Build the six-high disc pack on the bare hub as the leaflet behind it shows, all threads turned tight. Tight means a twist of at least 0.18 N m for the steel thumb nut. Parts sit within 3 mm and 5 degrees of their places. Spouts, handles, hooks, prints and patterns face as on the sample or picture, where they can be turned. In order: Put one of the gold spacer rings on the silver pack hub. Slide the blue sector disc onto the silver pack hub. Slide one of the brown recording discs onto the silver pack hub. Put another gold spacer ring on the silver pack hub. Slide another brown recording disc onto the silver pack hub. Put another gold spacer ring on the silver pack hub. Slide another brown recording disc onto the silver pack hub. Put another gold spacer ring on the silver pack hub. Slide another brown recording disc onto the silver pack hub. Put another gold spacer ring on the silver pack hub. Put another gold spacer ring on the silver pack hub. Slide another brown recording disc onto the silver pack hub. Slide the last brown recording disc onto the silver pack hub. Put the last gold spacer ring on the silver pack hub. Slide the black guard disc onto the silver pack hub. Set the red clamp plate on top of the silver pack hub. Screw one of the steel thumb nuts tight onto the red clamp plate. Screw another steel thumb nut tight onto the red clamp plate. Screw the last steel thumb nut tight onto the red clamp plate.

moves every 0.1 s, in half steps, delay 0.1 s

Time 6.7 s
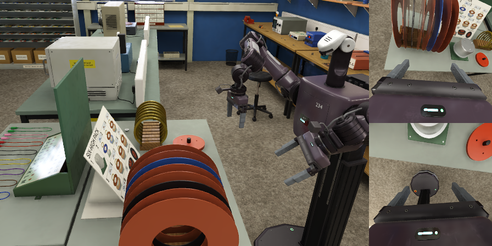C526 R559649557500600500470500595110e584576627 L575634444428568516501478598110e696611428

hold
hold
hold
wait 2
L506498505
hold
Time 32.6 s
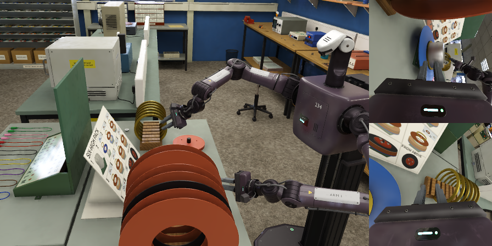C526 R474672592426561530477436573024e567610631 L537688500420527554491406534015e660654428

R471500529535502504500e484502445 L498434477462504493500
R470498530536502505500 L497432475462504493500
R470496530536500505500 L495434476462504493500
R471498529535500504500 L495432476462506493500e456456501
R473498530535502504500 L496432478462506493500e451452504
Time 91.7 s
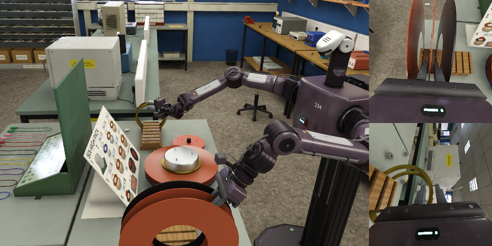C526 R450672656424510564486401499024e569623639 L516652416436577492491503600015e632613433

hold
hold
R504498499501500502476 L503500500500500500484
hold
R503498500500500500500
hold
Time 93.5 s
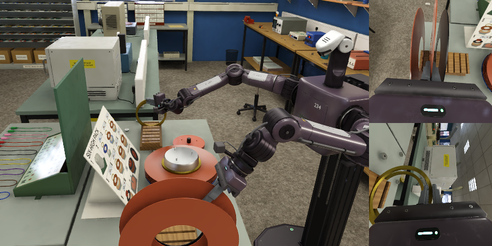C526 R450663656424510565486401499009e571620641 L515642416438578491491504600002e630609436

R508448487493500500500 L504408499503498508500
R511462482490500500500 L506408495507496510500
R515470476487500500500 L512410489510494513500
R517476472484500499500 L515408484512494516500e500462520
R519482471482500499500 L521408477516492518500e504462519
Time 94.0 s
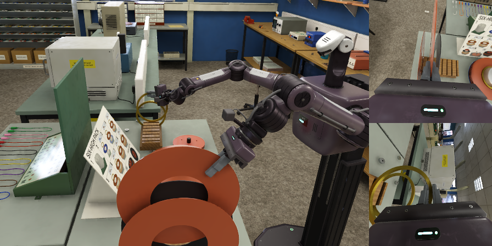C526 R452652652424517563485402509009e574615645 L517617415433574495488497599001e627597442

R519484469482500499500 L525404474518490521500e505466516
R519486469482500499500 L532406469521488522500e508474514
R517488470479500498500 L535408464522486523500e506474515
R519490469479500498500 L538414464524482522500e511478512
R518490467482500499500 L541422467524480522500e516484501
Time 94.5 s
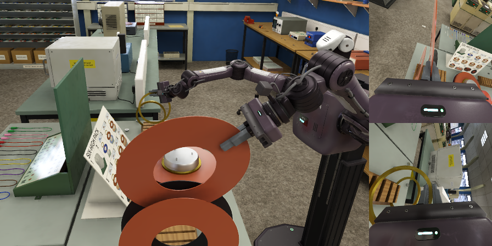C526 R457649643425530558483405527009e575615647 L524592406420560500480474595001e630587446

R518490467482500499500 L540434473524480519500e523496488
R519490466479500498500 L534448482526480515500e531508475
R519488466479500498500 L524466502526484515500e535530454
R519490466479498498500 L515482524525490514500
R519492466480498497500 L509506543524496512500
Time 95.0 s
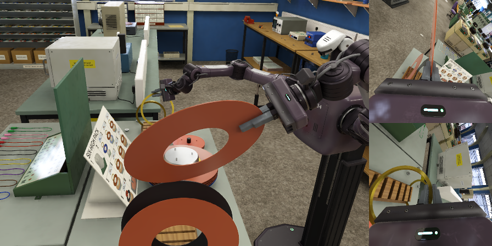C526 R462647633425544550481414547009e575615647 L532578403412548498469447579001e640590437

R518490467480500497500 L502524560522500509500
R518490467479500498500 L501538572520504507500
R518490467479500498500e494492489 L497548580520508507500
R519490469479500498500e494490489 L496556582519508506500
R519488466479500498500 L496560585518510504500
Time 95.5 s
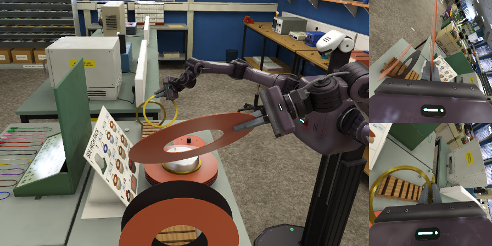C526 R465645624426553541479424561009e574614646 L531588420410543508474432568001e647605428

R519488466479500498500 L495560588518510504500
R518490467479500498500 L494560586521510505500
R518492467479500498500 L494562586520510503500
R519490466479500498500 L495564584518510504500e515540494
R519488466479498498500 L495562584518512504500e515534494
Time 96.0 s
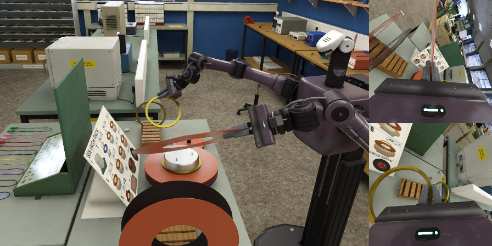C526 R470643614427562529477438575009e574614645 L529606443410538524481420557001e653620424

R519488466479498498500 L495562584518512504500e508532497
R519488466479500498500 L495562584518510504500
R518490464480500497500e496490491 L495562584518510504500
R518490464480500497500e501482494 L496562582521510505500
R519490466479500498500e506482501 L496562582521510505500
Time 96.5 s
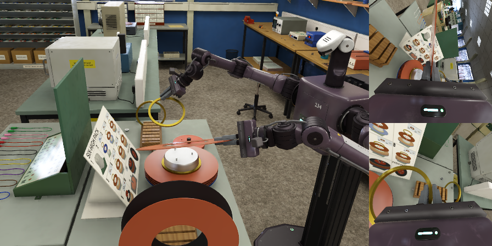C526 R474641604428568516476454585009e574612645 L526624466413530538488411543001e656629423

R521492465479500498500e502488499 L496562582518510504500
R521494465479500498500e502492499 L495560584518510504500
R518496464479498498500e503490500 L494560582518510504500
R518500464482498499500e503490500 L495560581518510504500
R520506460483500498500 L495560581519510506500
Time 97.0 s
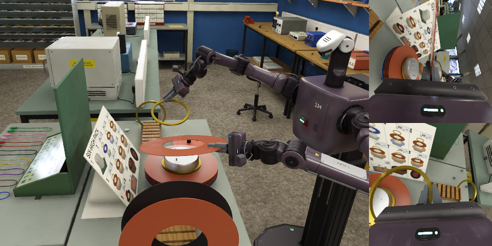C526 R479640593429571501475473593009e576608646 L523644491416519551494404526001e651642426

R522514459483500498500 L497562580521510505500
R521524457484498499500 L497562580520510503500
R521532457484498499500 L496560578518510504500
R519538456487500500500 L496562575515508504500
R521544455489500498500 L498562571515508504500e470548537
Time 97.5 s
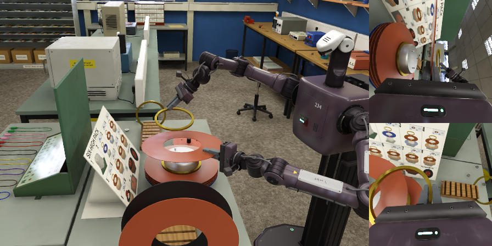C526 R484647583430571492474485595009e576611647 L522661511421508560498401511001e645654432

R523548453489498498500 L499556563515508504500
R521550455490498500500 L500552550512506503500
R522550456490500500500 L501546532510502503500
R522550456492500499500 L502542516
R519550459492498499500 L504534505
